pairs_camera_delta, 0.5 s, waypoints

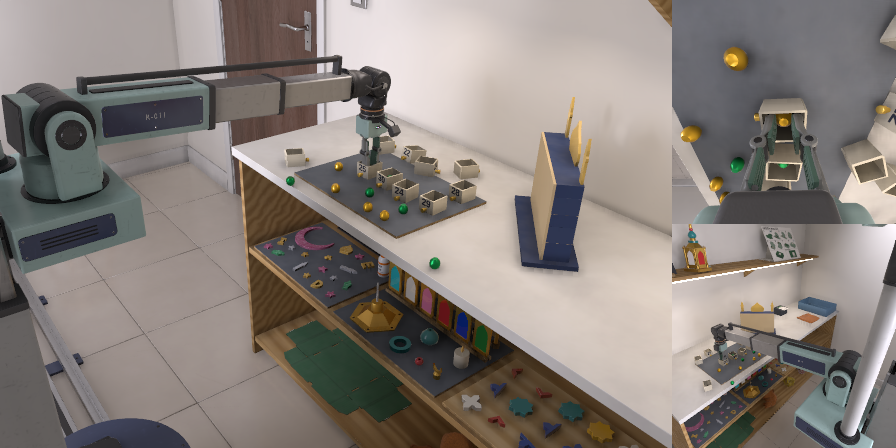R 95 -173 1847, -1 87 49, 77 -31 56, 20. Base. Camera 801, 1 -87 -49

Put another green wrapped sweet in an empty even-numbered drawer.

position x=-3 y=+5 z=-83 rotation rx=-0.4 ry=-0.3 rz=-0.4 grip=+18 | base forward=+0 left=+0 turn_left=+0.0
